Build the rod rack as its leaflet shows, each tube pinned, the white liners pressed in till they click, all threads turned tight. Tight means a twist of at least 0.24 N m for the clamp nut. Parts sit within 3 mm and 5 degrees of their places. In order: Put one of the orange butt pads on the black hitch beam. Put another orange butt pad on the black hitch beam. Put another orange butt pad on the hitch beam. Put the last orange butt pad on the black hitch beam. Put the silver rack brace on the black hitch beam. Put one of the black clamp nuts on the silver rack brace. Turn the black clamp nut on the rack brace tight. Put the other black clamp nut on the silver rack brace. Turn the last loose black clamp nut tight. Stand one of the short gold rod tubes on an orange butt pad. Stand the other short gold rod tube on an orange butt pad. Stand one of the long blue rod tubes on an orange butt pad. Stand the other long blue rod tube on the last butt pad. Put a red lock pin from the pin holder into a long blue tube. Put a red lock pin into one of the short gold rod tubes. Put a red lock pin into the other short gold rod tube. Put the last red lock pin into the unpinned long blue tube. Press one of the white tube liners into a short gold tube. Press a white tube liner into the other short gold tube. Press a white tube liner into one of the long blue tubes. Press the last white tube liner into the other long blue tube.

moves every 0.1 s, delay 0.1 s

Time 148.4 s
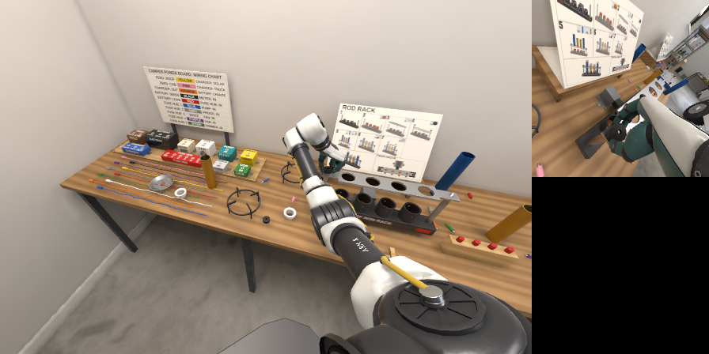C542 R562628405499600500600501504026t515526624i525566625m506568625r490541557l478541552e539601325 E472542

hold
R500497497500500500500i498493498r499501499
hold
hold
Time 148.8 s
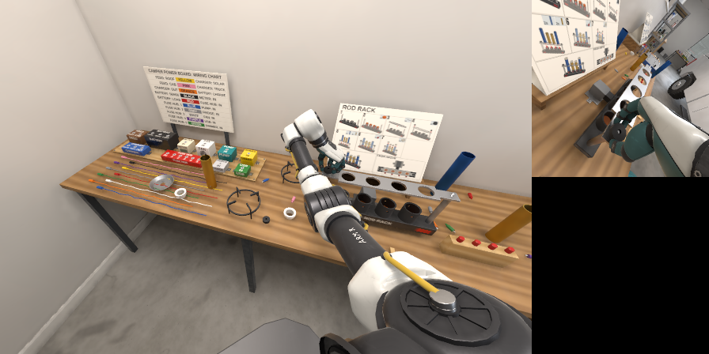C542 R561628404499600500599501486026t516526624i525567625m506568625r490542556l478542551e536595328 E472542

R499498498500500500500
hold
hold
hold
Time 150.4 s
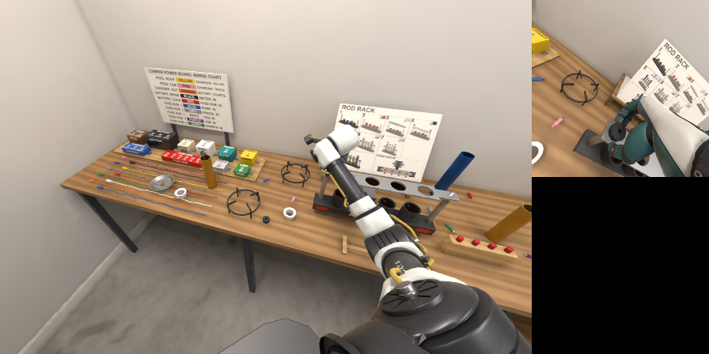C542 R561629405501600499521501598037t515521625i524573625m506573625r490541562l478540555e572609308 E472542

R499497499500446502500m501500500r500500502
R499497499500450502500r500500502l501499503
R499498500501454502500
R500497500501455501500
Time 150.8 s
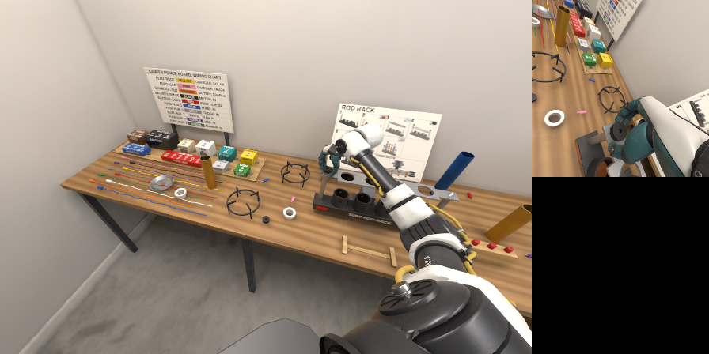C542 R561629405501600499453501588037t515521625i524573625m507573625r490540565l479539558e587597307 E472542

R500497500500456501500
R499497499500466501500
R497498499
hold
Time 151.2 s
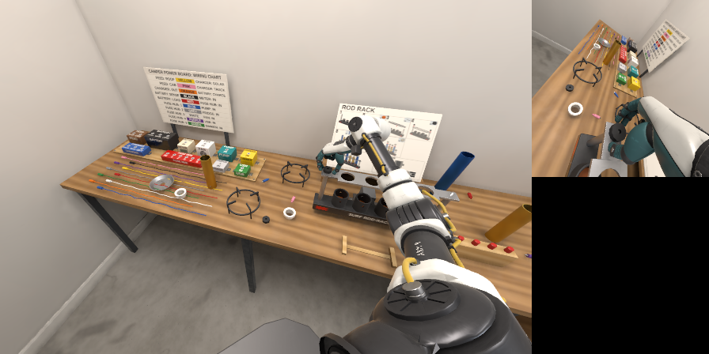C542 R561628405500600500416500554037t515521625i524573625m507573625r490540566l479539559e582593315 E472542

hold
hold
Rt500505500i500495500m500495500
R500498499500502500500
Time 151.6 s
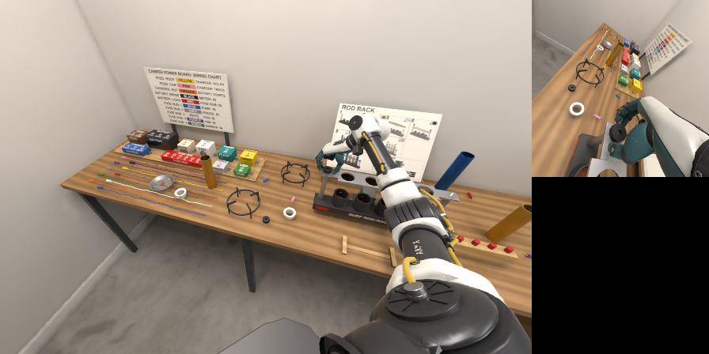C542 R561628405500600500415500553037t515521625i524573625m507573625r490540566l479539559e580593316 E472542

R499498499500504500500t500505500i500495500m500495500
R499498498500509500500t499500500i500494500m500495500
R500498498500522499500t500502500i500499500m500499500
R500499498500535499500t501508498i500497499m499498499r500500499
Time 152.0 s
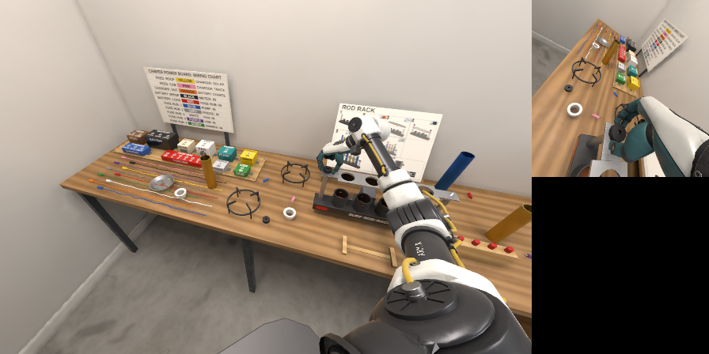C542 R561628405500600500418500558029t515523625i524568626m507568626r490540566l479539559e582593315 E472542

R500498498500543500500t502514497i499496499m499496498r500500497l500500498
R499498498501545500500t502514496i499494498m499494497l501500497
R499498498501546500500t503514497i499492498m500493498r500500497
R498498499500550500500t503513497r500500497l501501497
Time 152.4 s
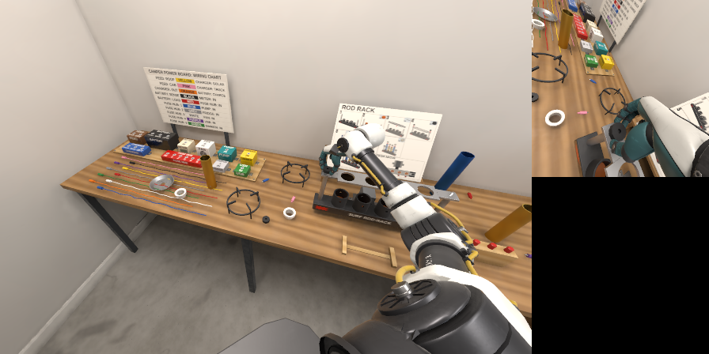C542 R561628405500600500464501593027t515526624i524568626m506568625r490540563l479539557e588596307 E472542

R498498499500554500500t502512497m500493498
R498498499500557500500r500500497l500500498
R499498499500557500500t502513497r500500497l500500498
R499498499499557500500
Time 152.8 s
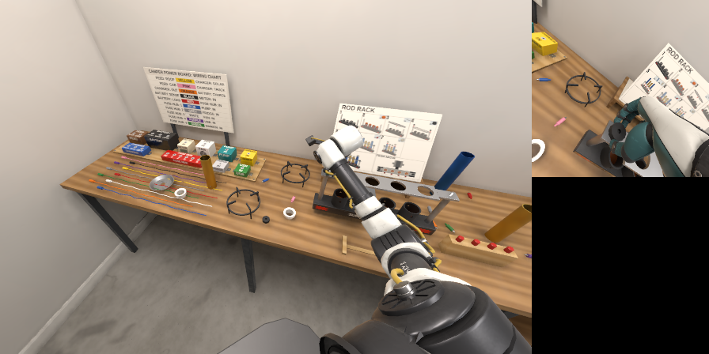C542 R561628405499600500534500594027t515526624i524568626m506567625r490540560l479539554e575608307 E472542

R499498499499557499500r500501497l500501498
R499498499499558499500
R499498499499556499500
R499497499499552500500
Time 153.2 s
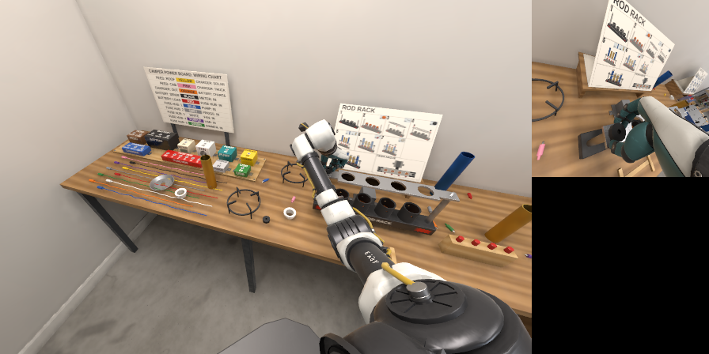C542 R562629405499600501589501545027t515525624i524567625m506567625r490541557l479540552e551610317 E472542

R499497499499549500500t503514497r500501499l500501499
R499497498499537500500
R499497498499521499500
Rt504514497i498493498r499501499l500501500
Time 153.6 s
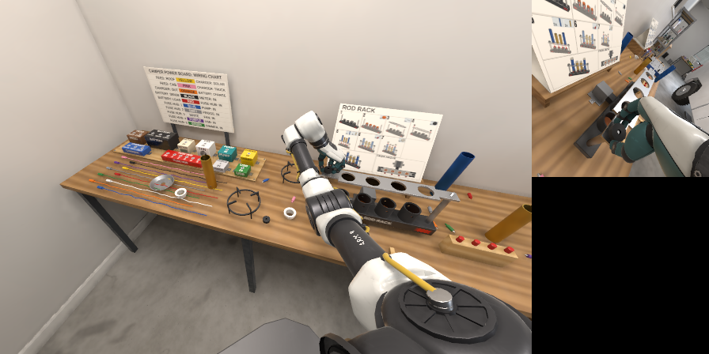C542 R562629405499600500599501489027t514525624i524567625m506567625r490542557l478541551e538597327 E472542

hold
hold
R499497498500496500500t502507499i500496499m500497499
R499497499500490500500t499500500i501500500m500501500r501500500l500499500
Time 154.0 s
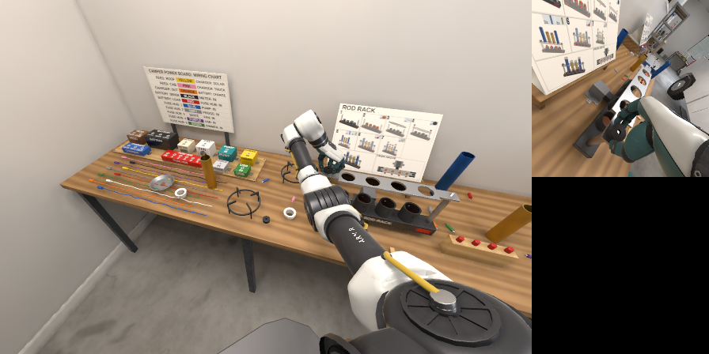C542 R562629405500600500599500486027t515525624i523567625m506567625r489542556l478542551e536595328 E472542

R499498499500475501500t499498500i501502500m500502500
R499498499500461501500t499496500i500504500m500504500
R500499498500451500500t499496500i500504500m500504500
R500498498501446500500t500497500
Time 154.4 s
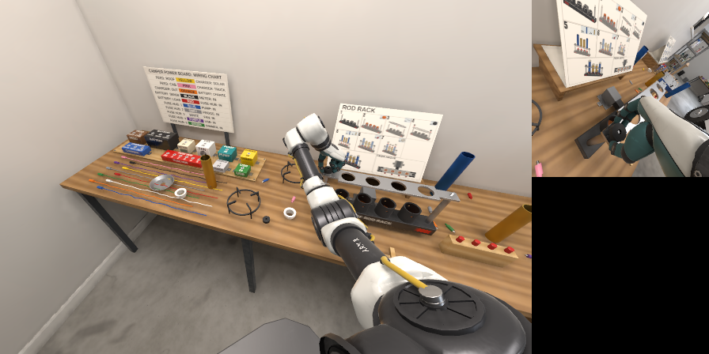C542 R562628405499600499597501523033t514522625i524570625m506570625r490542556l478541551e541603323 E472542

R500498498500444500500i500502500m500502500r500499502l501499502
R500498498500444500500r500498506l501499505
R499498499500443500500t501500500l501499504
R499498499500443501500
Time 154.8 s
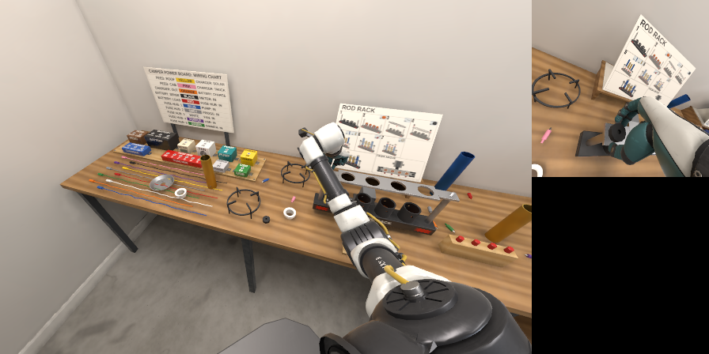C542 R562628405500600499564501577038t514520625i524573626m506572625r491541558l478540553e560611313 E472542

R499498498500443502500r499500502l500500502
R499498498500444502500r499500502
R499497498500447502500
R500497500501451501500r500500502l500500502
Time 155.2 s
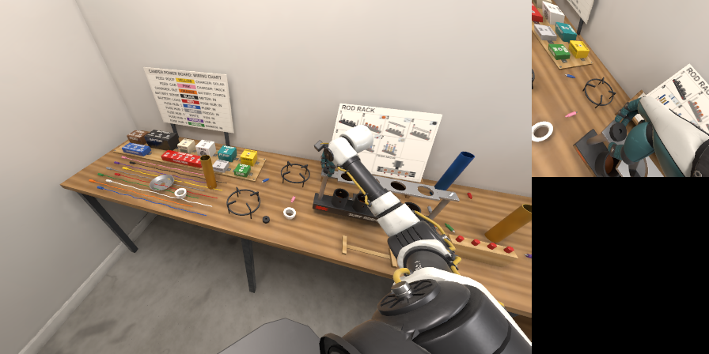C542 R561629405501600499483501599038t515520625i524573626m506573625r490540563l478540557e583603306 E472542

R500497500501454501500r500500502
R500498500500455501500r500500502
R500498500499456501500l501500501
R499498500500466501500
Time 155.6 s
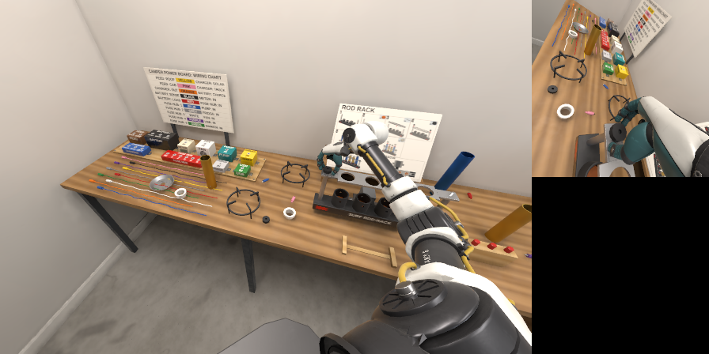C542 R561628405501600500435501576038t515520625i524573626m506573625r490540565l478540558e586595310 E472542

hold
R499498498500495500500l500499501
hold
hold
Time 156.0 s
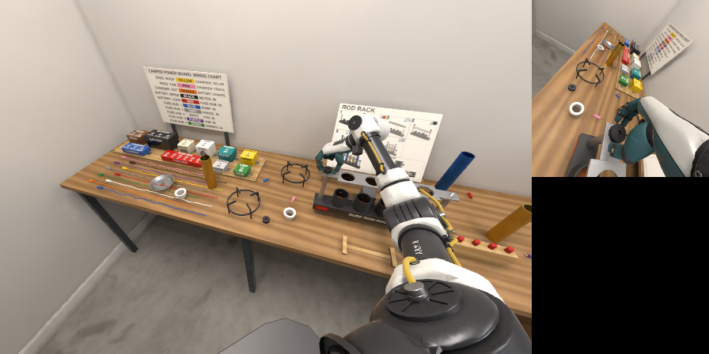C542 R561629405500600500415500553038t515520625i524573626m506573625r490540566l479539559e580593316 E472542

R500498498500502500500t500506500i500494500m500495500
R500498498500503500500
R500498498500505500500i500494500m500495500
R499498499501508500500t500500499i500494500m500495500
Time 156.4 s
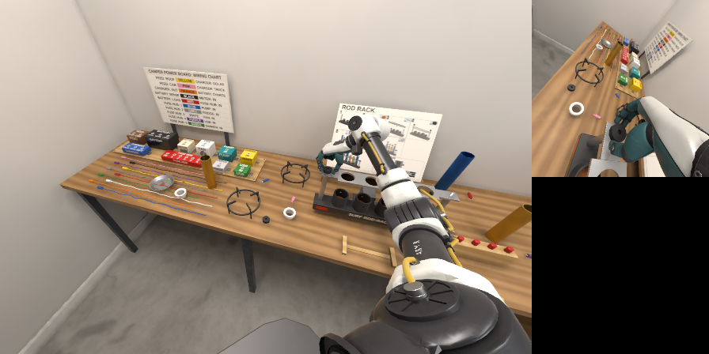C542 R561628405500600499416500555030t515524625i524568626m506569626r490540566l478539560e581593316 E472542

R500499499500521500500t500502499i499498499m500499499
R500499498500535500500t501508498i499497499m500498499r500500499l500501499
R500498498500544500500t502514497i499496498m500497498r500500497l501500497
R499498498501546500500t502515497i499494499m500494498l501501497
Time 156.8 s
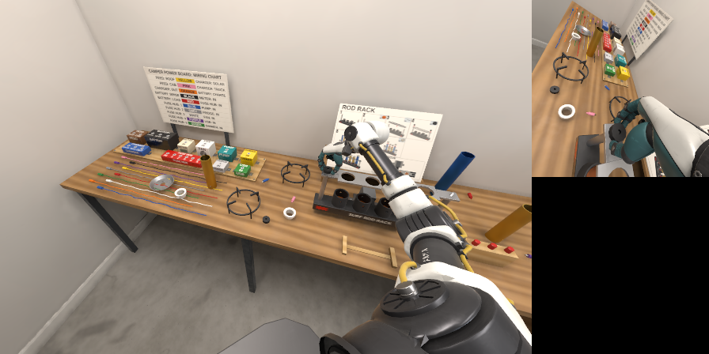C542 R561629405500600499433501574029t515524624i524567625m506568625r490540566l478539559e586594310 E472542

R499498499500548500500m500493498r500500497
R498498499500551500500t502512498i499493499r500500497l501501497
R498498499500555500500i499492498
R499498499500556499500r500500497
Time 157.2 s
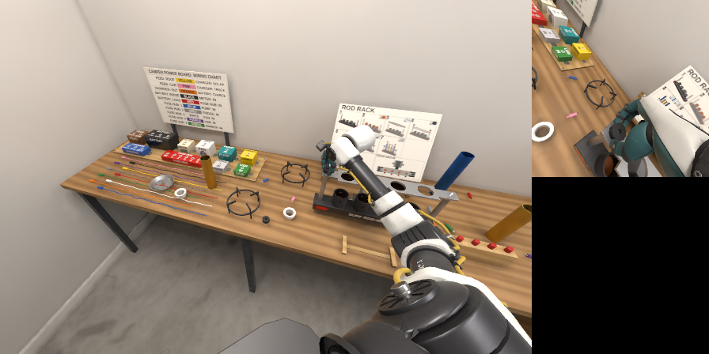C542 R561628405499600500499500600027t515526624i524567626m506568625r490540562l479540555e584601306 E472542

R499498499500557499500t502512497r500501497l500500498
R499498499499558499500
R499498499499557499500
R499498499499557499500t502513497i498494498r500501498l500501498
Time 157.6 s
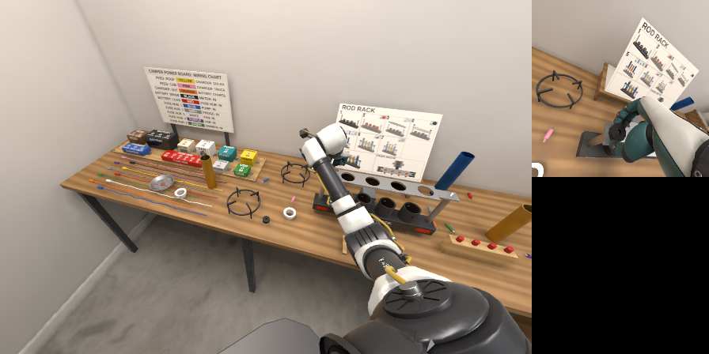C542 R562628405499600500568501573027t515525624i525566625m506567625r490541559l479540553e562611312 E472542

R499498499499556499500
R499498498499553499500
R499497498499548500500r500501499l500501499
R499497498500536500500
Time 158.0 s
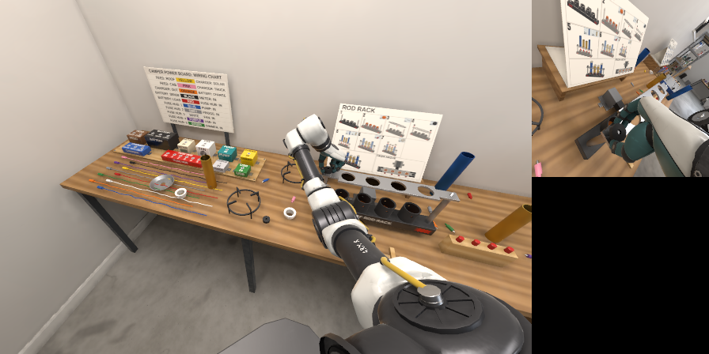C542 R562629405500600500599500510027t514525624i524566625m506567625r490542557l478541551e542604323 E472542

R499497498500518500500
R499497497500506499500
hold
hold
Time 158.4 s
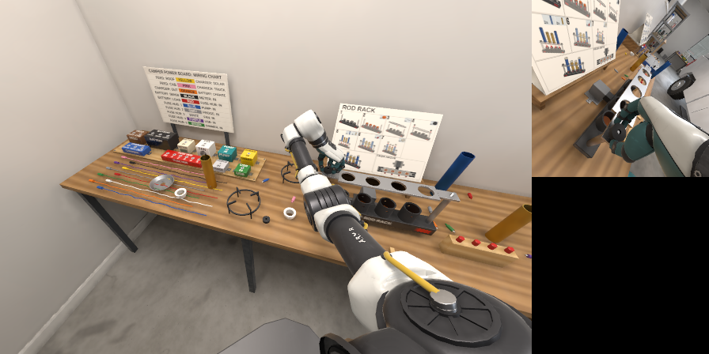C542 R562629405500600500599500486027t514525624i524567625m506567625r490542556l478542551e536595328 E472542

R499497498500496500500t502509498i499496499m500496498
R499497498500489500500t500503500i500499500m500499500
R499498498500475500500t500498500i500501500m500501500
R499498499500462501500t499496500i500503500m500503500
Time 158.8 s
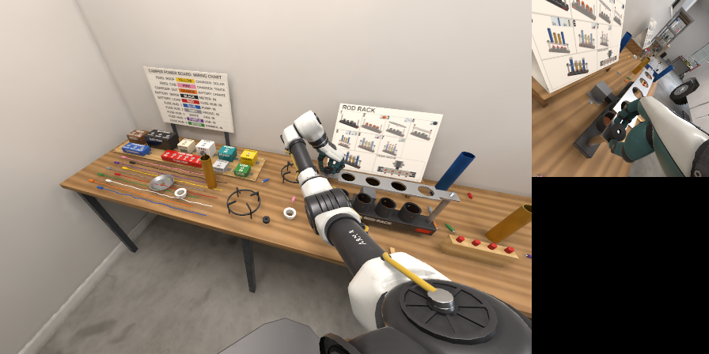C542 R561628405500600500600500495028t516525625i524568626m506568626r490542556l478542551e537597327 E472542

R500498499500451501500t499495500i500504500m500504500
R500498499500446500500
R500498498501444500500t500498500m500503500r500499501l500499501
R500498498501444500500m500501500r500499504
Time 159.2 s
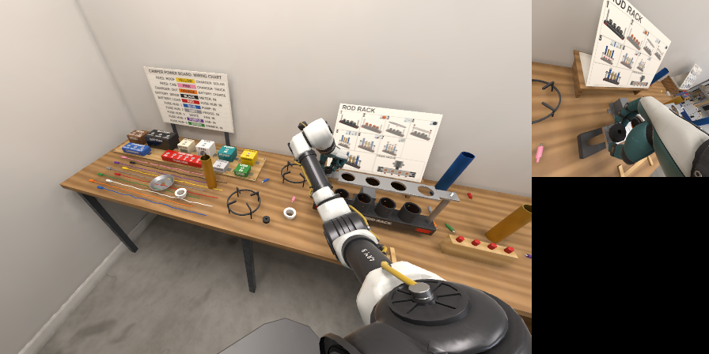C542 R562628405500600499583500556037t515520625i524572626m506572626r490542556l478542551e549609318 E472542

R500498498500443500500l501498505
R499498498500443501500r500499507l501499504
R499498499500444501500l501498504
R499498499500443501500r500499505l501498503
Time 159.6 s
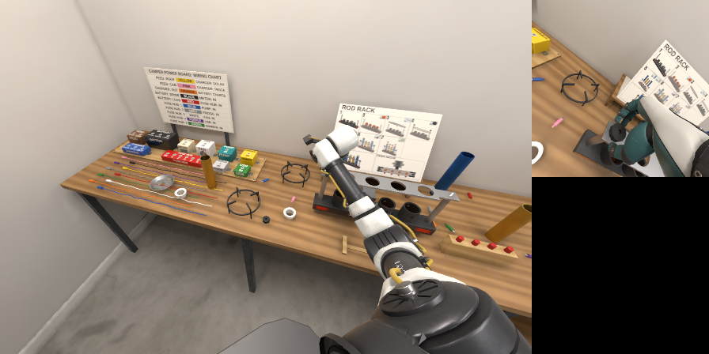C542 R561629405501600499531500595037t515520624i524572626m506573626r490541561l479540555e572609309 E472542

R499498499500446501500l500499503
R500497499500451502500l500500502
R500497500500454502500
R501497500500455502500l500501501
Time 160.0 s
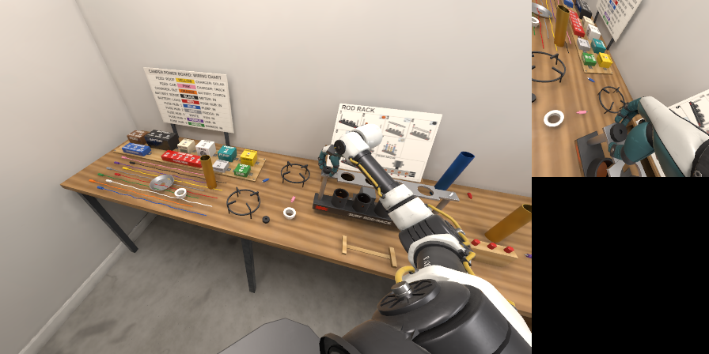C542 R561629405501600499454501589037t515520624i524572626m506573626r490540566l479538558e587597307 E472542

R501498500500455501500
R499498499500467501500
R498498499500482501500
R499498498
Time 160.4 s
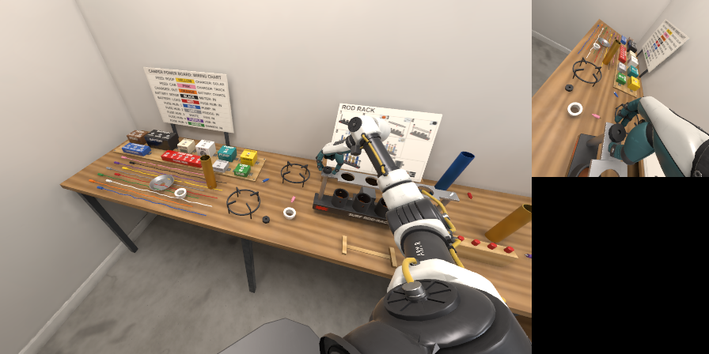C542 R561628405500600500416500555037t515520624i524572626m506573626r490540566l479539559e581593315 E472542

hold
hold
R500498498500502499500t500506500i500494500m500494500
R500498499500503499500
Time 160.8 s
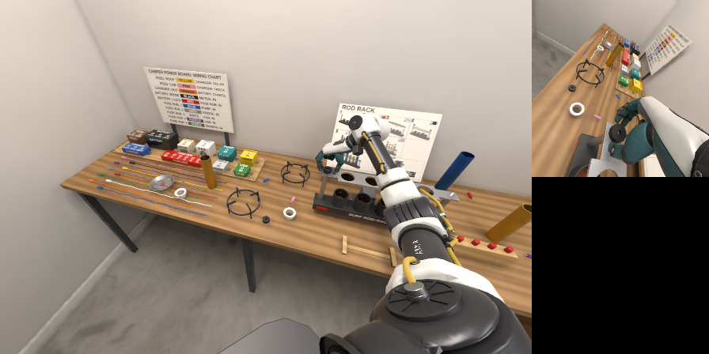C542 R561628405500600499415500553037t515520624i524572626m506573626r490540566l479539559e580593316 E472542

R499498499500505500500i500494500m500494500
R499498499501509500500t500500499i500494500
R500498498500522500500t500505499i499498499m500498499
R500498498500535499500t501510498i499496499m500496498r500500498l500500498
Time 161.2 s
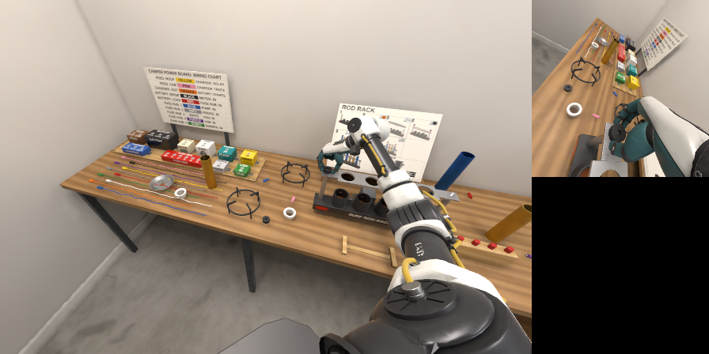C542 R561628405500600500420500561029t515523624i525566626m506567626r490540566l479539559e582593314 E472542

R500498498500543500500t502514497i499496498m500495498r500500497l501500497
R499498498501546500500t502510498m500496498
R499498498500548500500t502510498i499494498m500495498r500500497l501501497
R499498499500551500500t502511498i498493498m500494498r500500497
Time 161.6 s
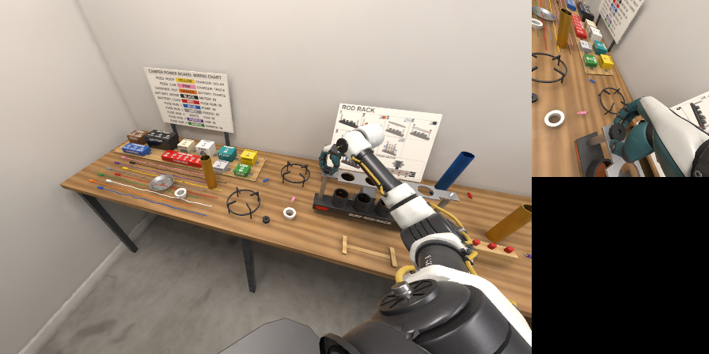C542 R561628405500600500465500594027t515526624i525567625m506568625r490540563l479539557e588596307 E472542

R499498499500555500500t502512497i498492498l500500498
R499498499500557499500m500493498r500500497l500500498
R499498499500558499500t501512497m500494498l500500498
R499498499499557499500r500501497l500501498
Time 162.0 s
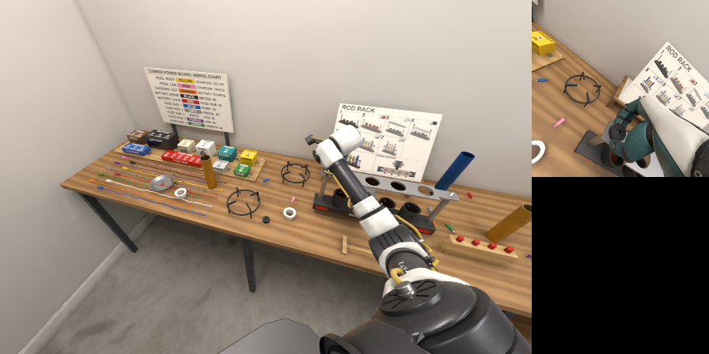C542 R561629405499600500527500596027t515526624i524567625m506567625r491540560l479540554e574608308 E472542

R499498499499557499500
R499498498499557499500
R499498498499556499500r499501499l500501499
R499497498499553499500
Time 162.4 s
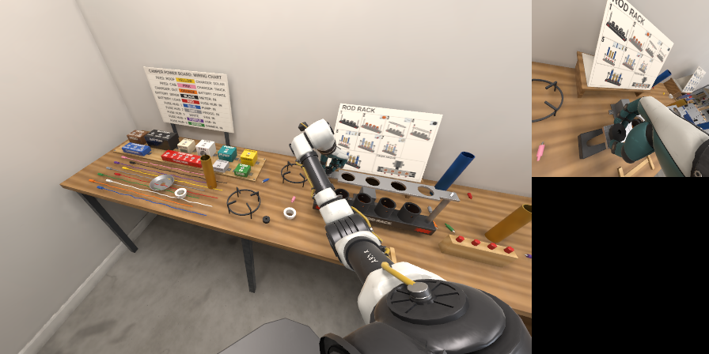C542 R562629405499600500590501543027t515525624i524566625m506567625r491541558l479541552e550609317 E472542

R499497498499548499500
R499497498500536499500r500501499
hold
R499497497500505500500
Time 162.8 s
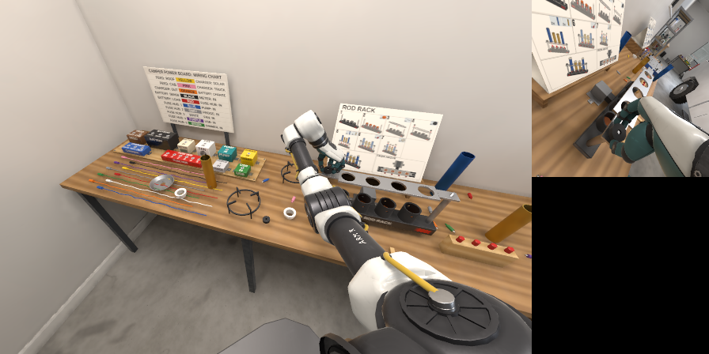C542 R562629405500600499600500491027t514525624i524566625m506567625r490542557l478542551e537596328 E472542

hold
hold
R499497498500496500500t501509498i499495499m500496499
R498497498500490500500t500503500i500499500m500499500
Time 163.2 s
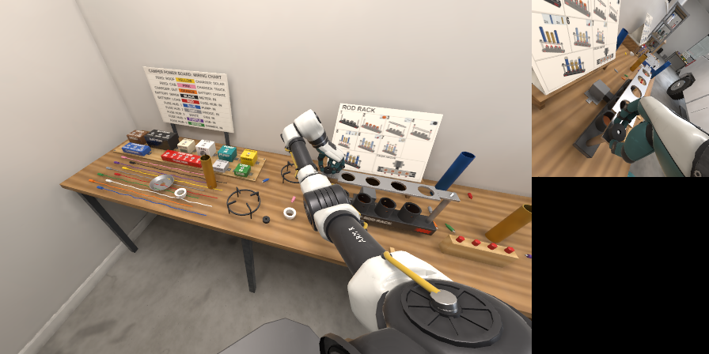C542 R562629405500600499599500486027t515525624i524567625m506567625r490542556l478542551e536595328 E472542

R499498498500476500500t500499500i500501500m500501500
R499498498500462501500t499496500i500503500m500503500
R500498498500451501500t499495500i500503500m500504500
R500498499501446500500
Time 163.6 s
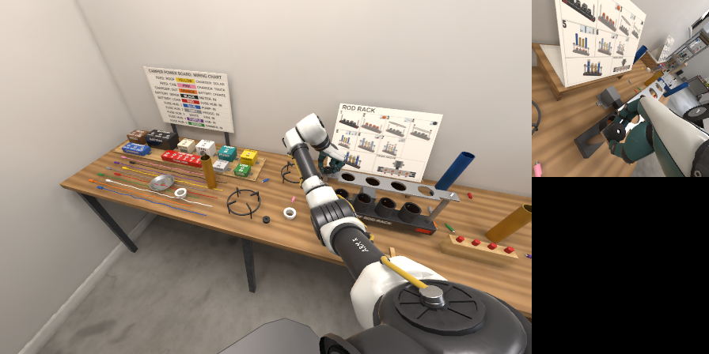C542 R561629405500600499599501514030t515524624i524569626m506569626r490542556l478542551e541603324 E472542

R500498499501444500500t500499500
R500498499500444500500i500502500r500499502l500499502
R500498499500443501500r500499504l500499503
R499498498500443501500m500501499l500499503
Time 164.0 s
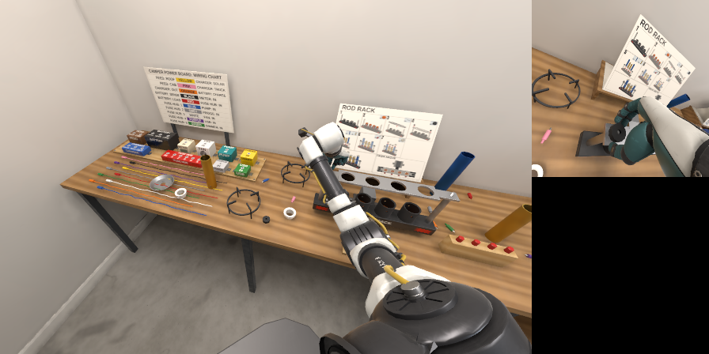C542 R562628405501600499557501582036t515521624i524572626m506572626r490542557l478541552e559611313 E472542

R499498498500443501500r500499506l501499505
R499498498500444501500
R500498499500447502500r500499505l501499504
R500497500500451502500r500500502
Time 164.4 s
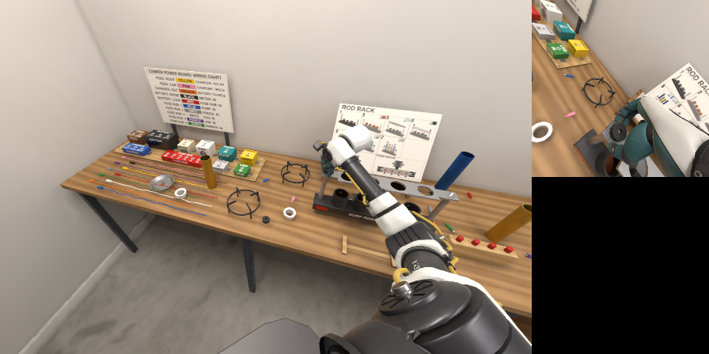C542 R561629405502600499485502599037t515521624i524573626m506573625r490540564l479540557e582603307 E472542

R500497500500454502500r500500502
R501498500500455502500l500500501
R501498500500456501500
R499498499501467501500
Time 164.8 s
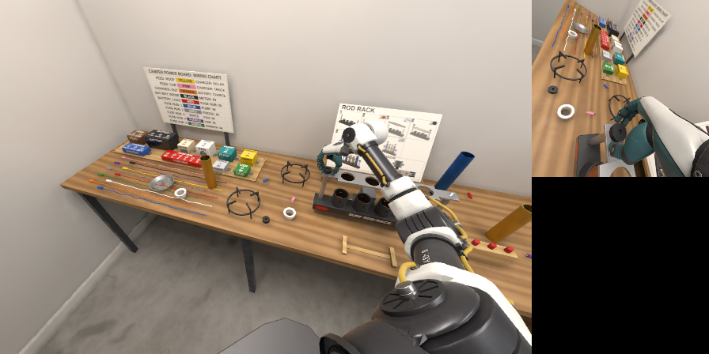C542 R561629405501600499435501576037t515521624i524573626m506573625r490540566l479539559e586595310 E472542

R498498499501483501500
hold
hold
hold
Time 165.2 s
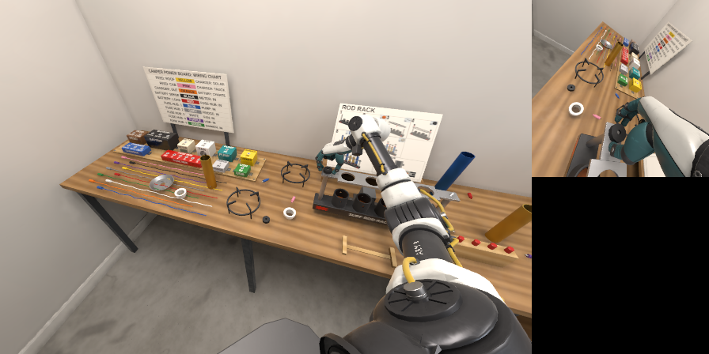C542 R561629405500600500416500554037t515521624i524573626m506573625r490540566l479539560e581593315 E472542

R499498498500501500500t500505500i499493499m500496500
R499498498500502500500
R499498498500505500500i500494500m500496500
R499498499500509499500t500499500i500498500m500496500
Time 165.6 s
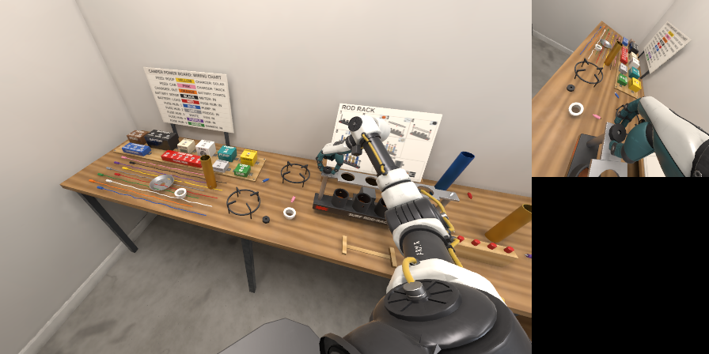C542 R561629405500600500417500555030t515524624i524568625m506570625r490540566l479539560e581593315 E472542

R500498499500522499500i500501500m500496500
R500498498500535500500m500496500
R500498498500543500500m500498500
R499498498500545500500t501506499i500496499m500498499r500500499
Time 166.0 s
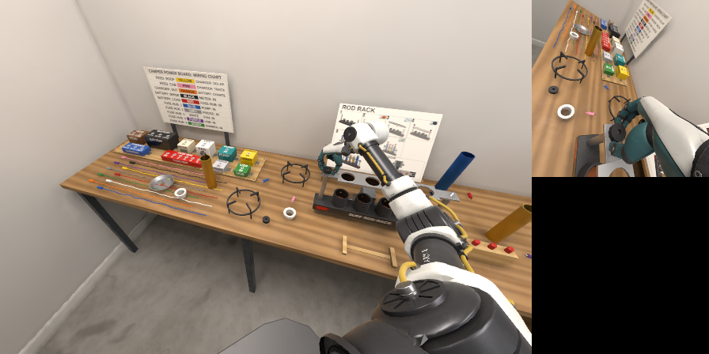C542 R561629405500600499439501579031t514522624i524568625m506568626r490540566l479539560e586594310 E472542

R499498498500548500500t501511498i499494499m500495498r500500497l500500498
R499499498500551500500t501514497i499492498m500494497
R499499499500555499500r500500497l501500497
R499498499500557499500m500493498r500500497
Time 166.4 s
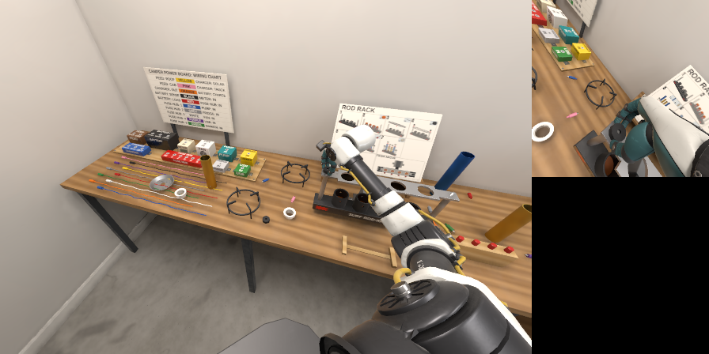C542 R561629405499600499499501600027t514525624i524568625m506567625r490540564l479539558e584601306 E472542

R499498499500557499500r500500497l501501497
R499498499499557499500t502512497r500500497
R499498499499557499500r500500497l500500498
R499498498499557499500l500500498
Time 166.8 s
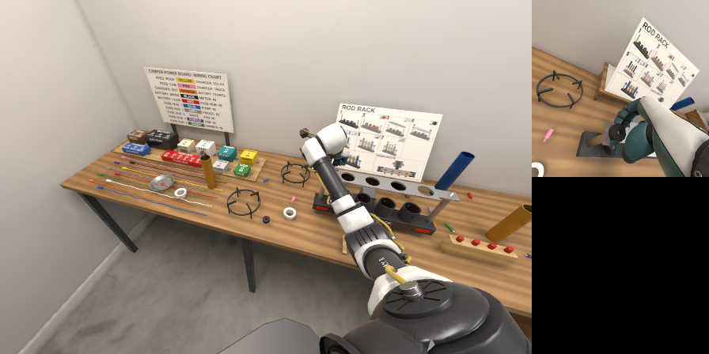C542 R562629405499600500568501573027t514525624i524567625m506567625r490540560l479540555e562611312 E472542

R499498498499556499500r500501497l500500498
R499498498499553499500
R498498498499549499500l500501498
R498498498499535499500
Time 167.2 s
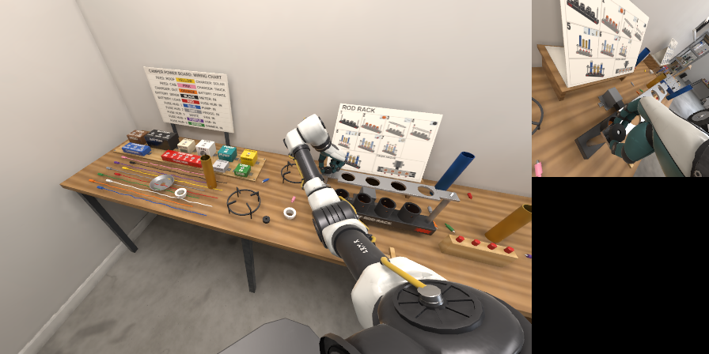C542 R562629405499600500598501518027t514525624i524567625m506567625r491541558l479540553e542604323 E472542

R498497498500518500500r499501499
R499498498500505500500
hold
Rt503512498r500502499l500501499
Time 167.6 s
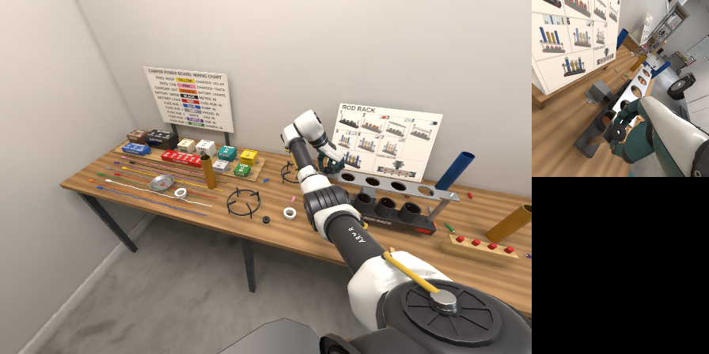C542 R562629405500600500599500486027t514525624i524567625m506567625r490542556l479541551e536595328 E472542

Rt502508498i499495499m500496498r500501499l500501500
R499498498500496500500t500502500i500499500m500499500r500499500l500500501
R499498498500489500500t500499500i500501500m500501500r500499501l500499501
R499498498500474500500t500496500i500503500m500503500
